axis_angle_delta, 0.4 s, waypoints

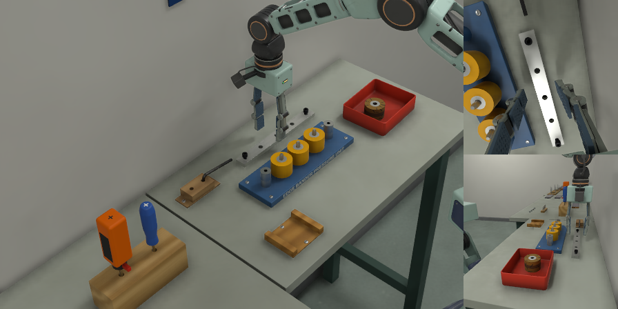R 562 315 53, -1 0 -100, 94 34 -1, 55. Base. Camera -704 1002 1199, 69 -32 -65, -45 -89 -4

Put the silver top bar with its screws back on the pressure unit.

position: -0.1 0.0 -0.5; rotation: 0.43 -0.90 0.06 0.4; gripper: 4.0
base: 0.0 0.0 0.0
